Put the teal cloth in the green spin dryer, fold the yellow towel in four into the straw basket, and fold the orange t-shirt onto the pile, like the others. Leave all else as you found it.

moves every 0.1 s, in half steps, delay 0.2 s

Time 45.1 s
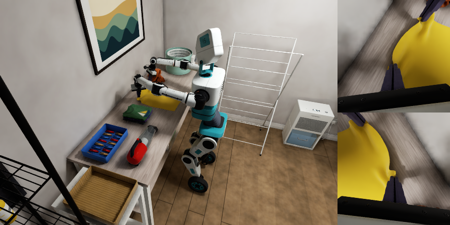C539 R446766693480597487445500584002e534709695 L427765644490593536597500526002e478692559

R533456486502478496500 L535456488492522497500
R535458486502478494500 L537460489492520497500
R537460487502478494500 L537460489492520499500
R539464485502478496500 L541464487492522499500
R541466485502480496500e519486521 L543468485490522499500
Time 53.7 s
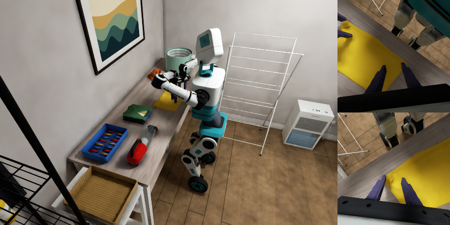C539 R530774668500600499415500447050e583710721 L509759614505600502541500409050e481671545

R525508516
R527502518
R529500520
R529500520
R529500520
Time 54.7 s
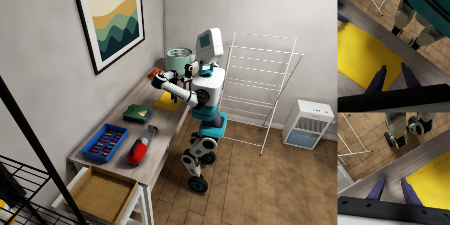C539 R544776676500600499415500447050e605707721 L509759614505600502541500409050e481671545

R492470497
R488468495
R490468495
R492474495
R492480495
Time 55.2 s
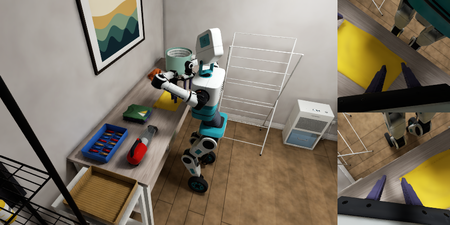C539 R543768676500600499415500447050e602706722 L509759614505600502541500409050e481671545

R496488498
hold
hold
hold
R496500500500508500504 L496500504500492500504
R494500498500516500500e494494502 L491500507498484502500e505490510
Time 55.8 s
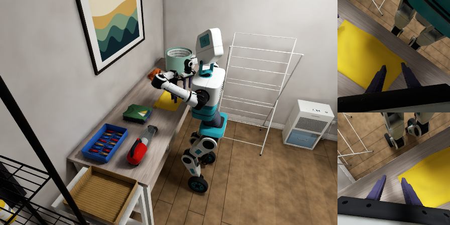C539 R542765676500600499415500447050e600706722 L509759614505600502541500409050e481671545

R490498495500524500500 L487500511498476502500e507488515
R488498495500530500506 L485500513498470502506e507492515
R488498495498534500500 L483502515498468502500e507494515
R488498495498534500500 L483502515496468502500
R488498495498534502500 L483500515498468502500
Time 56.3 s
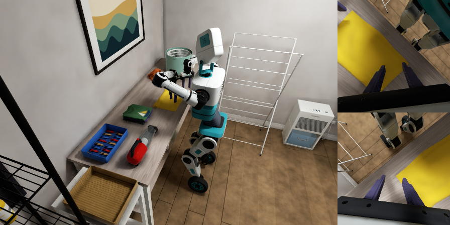C539 R539765675500600499405500469056e597705722 L505760617503600501561499421056e482669548

R488498495498534502504 L483500515498468502504
R488496495500534500500 L483500513498468502500
R486498495500532500500 L483500513498468502503
R486498495498532500500 L481500515498468502500
R488498495498534500505 L483500515496468502500
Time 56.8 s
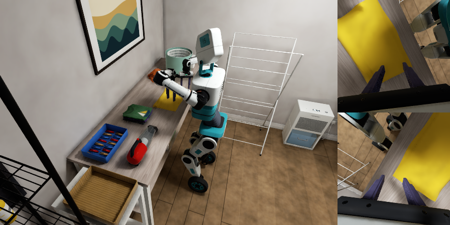C539 R536764673500600498400499497060e594705722 L501760620502600499580498441063e484668552

R488498495498534500500 L483500515496468502500
R486498495498532500500 L483502515498468504504
R486496495498532500500 L483502513498468504500
R488496495500534500504 L485500515498468502503
R488498495500534502500 L483500515498468502500
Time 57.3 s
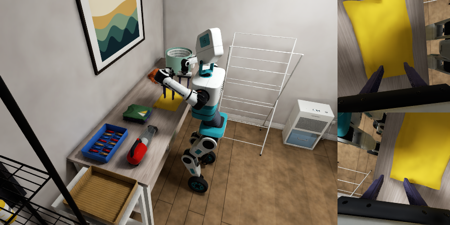C539 R533763672499600496404500528065e590706722 L496760624500600496595498468067e486668557

R486498495498534502500 L483500513498468502500e511494519
R488498493498532500500 L485500513498468502500
R489498491500532500500 L485500515498468502500
R485500485500534500500e480494501 L489504517498468502500
R485502479498534502505 L493506520498468500505
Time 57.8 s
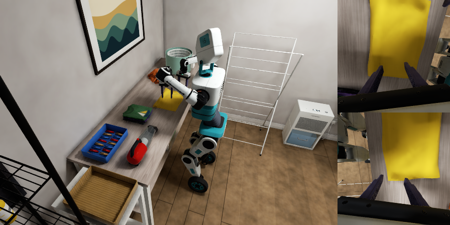C539 R529763670497600496418500557069e587706722 L492760628500600494600499498070e488667562

R486504475498532502500 L495506520498468500500
R486504473500532502500 L495506520500468500500
R484504471500534502497 L497506520500468500500
R484504471500534502500 L496506522500468500497
R486504473498534502500 L496506522498468498500
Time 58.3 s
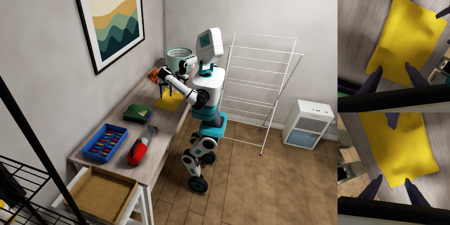C539 R525763664495600497440499580074e578706721 L490761633503600492596499529075e490670568

R486504475498534502500 L495506520498468498500
R484504473500532502500 L495506520500468500500
R484502473500532502500 L494504522500468500500
R486502473500534504500 L496506522500468500500
R486504473498534504500 L496506522500468500500
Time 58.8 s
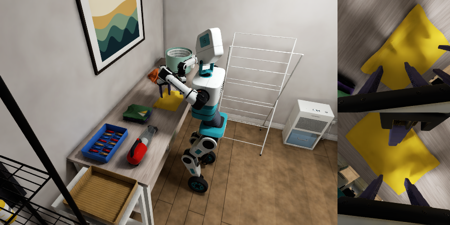C539 R521764657492600499468499595071e568707718 L489763639506600492582499557072e492673574

R486504473498534502500 L496506522498468500500
R484502475500534502500 L495506520498468500500e501522514
R484502473500532502500 L495506520500468498500e497524512
R486504473498532502500 L495506520500468498500e497524510
R486504473498534502500 L496506522500468500500e499524512
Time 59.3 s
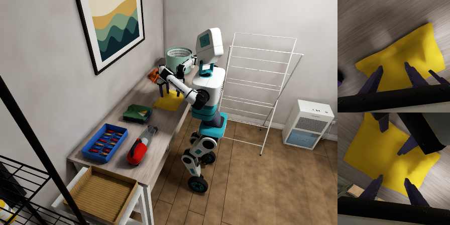C539 R516765649490599502503499600071e558708713 L488765645510599494559499581072e493678578

R486506475500534502500e465496480 L496508522498470500500e505522514
R488516477500528502500 L495518518498472500500e505524516
R489528481498522502500 L495530516500478500500e499530510
R495542490498514502500 L499544510500488500500e494538506
R498546496 L500546504e494534504
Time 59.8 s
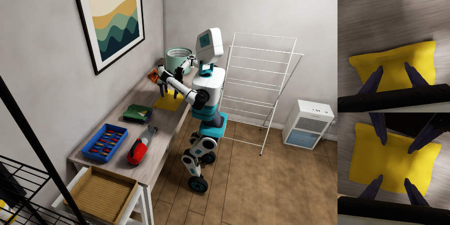C539 R513769642489599504531500595071e550709708 L487769651512599496535500594072e493685582

R500530498500500500500 L500530500
R500510500
L500500500
hold
hold
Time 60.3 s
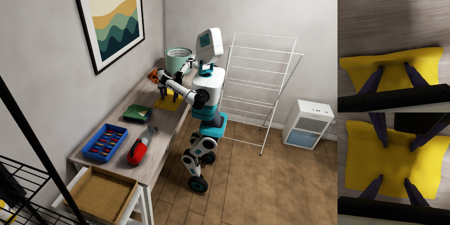C539 R513776642489599504533500594071e550713708 L487775651512599496533500594072e492690582

R500502500 L500502500
L500504500
R500504500 L500506500
R500504500 L500504500
hold
L500502500
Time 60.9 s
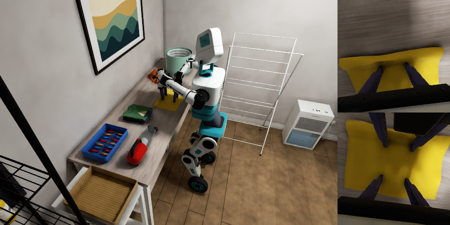C539 R513776642489599504533500594071e550713708 L487776651512599496534500594072e492690582

L500502500500498500500
hold
hold
hold
R500504500 L500502500
R500506500 L500504500
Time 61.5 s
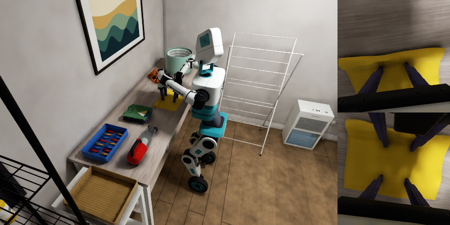C539 R513776642489599504533500594071e550713708 L487777651512599496533500594072e492690582

R500506500 L500506500
L498508500
R500506500
R500506500500500500492 L500506500500500500490
L500506500500500500490
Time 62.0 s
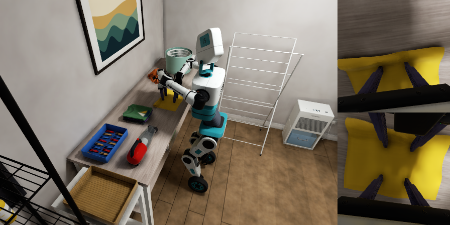C539 R513777642489599504533500594071e550713708 L487777651512599496533500594072e492691583

R500508500500500500492 L498506500500500500490
hold
R500506500500500498492 L500506500500500500494
L500508500
hold
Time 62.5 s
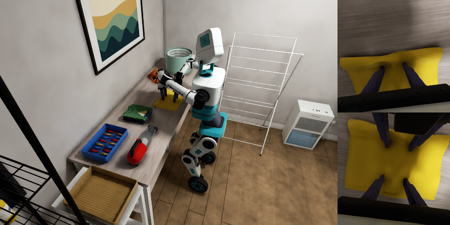C539 R513777642489599504533500594056e550713708 L487777651511599496533500595062e492691582

hold
R500506502500500500493 L500506500500500500492
hold
R500506502500500500492 L500508500500502498492
hold
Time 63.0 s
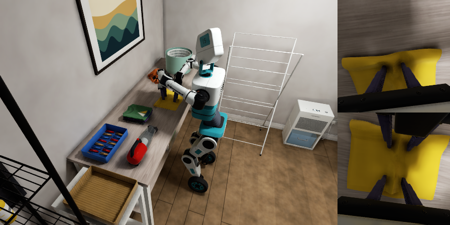C539 R512777642489599504533500594050e550713708 L487777651511599496533500595049e492690582

R502506500500500500492 L500506500500500500492
R502508500
R502508500500500498493 L500508500500500500493
hold
R502506500500500498492 L500508500498500498492
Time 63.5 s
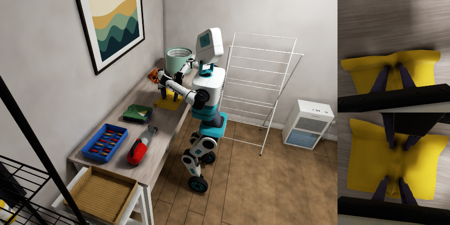C539 R512777642489599504533500594028e550714708 L487777651511599496533500594028e492690582

hold
R500508502500500500492 L500508500500500500492
hold
R502506502500500500494 L500508500500500500494
hold
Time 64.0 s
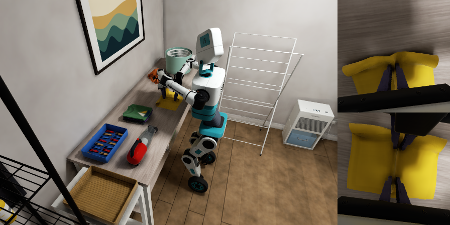C539 R512777642488599504533500594013e550714708 L487777651511599496533500594014e492691582

R500508500500500498495
hold
hold
R502508502
hold
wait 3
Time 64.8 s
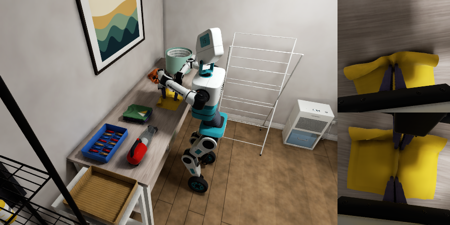C539 R512777642489599504533500594002e550714708 L487777651511599496533500594007e492691582

R502506502
hold
hold
hold
R500508502
L500506500
hold
L500508500
R502506502
hold
hold
R500508502
L500506500
hold
L500508500
hold
R502506502
hold
hold
hold
R500508502
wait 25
R498500500 L498502500
hold
L500502502500500500495
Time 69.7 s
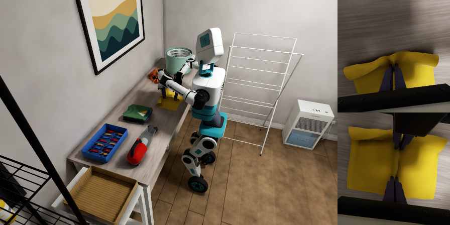C539 R512777642489599504533500594002e550714708 L487777651511599496533500594006e492691582

R500502500
R500502502500500500515 L500502500500500500504
R500502502500500500508 L500502500
R500502500
hold
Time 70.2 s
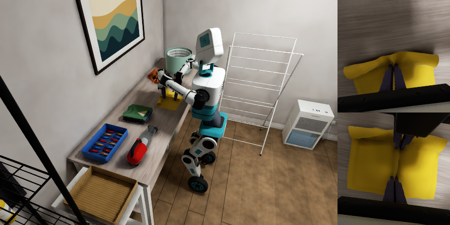C539 R512777642489599504533500594006e550714708 L486777651511599496533500594010e492691582

R500502500500500500497
hold
R500502500500500500505
hold
hold
